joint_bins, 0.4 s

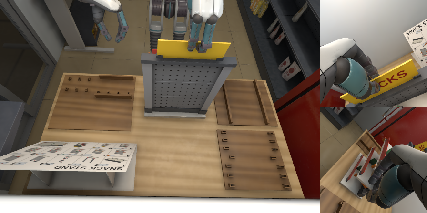R joints 65 70 -46 121 104 -66 -53, 551 -243 1183, 30 5 -95, -3 100 4, 15, tips 22 40 153, 29 76 155, 6 76 155. L joints 118 34 -94 107 67 -83 77, 706 23 1305, 6 2 -100, -100 -5 -6, 3, tips 21 -44 153, 30 -67 155, 6 -68 154. Torso joints 557. Base. Camera 1081 -80 1639, -46 3 -89, -1 100 4

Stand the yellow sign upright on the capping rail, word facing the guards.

128 128 128 128 128 128 128 33 128 128 128 128 128 128 128 128 128 132 127 133 125 134 124 123 41 128 136 128 128 118 128 128 120 128 128 128 128 128
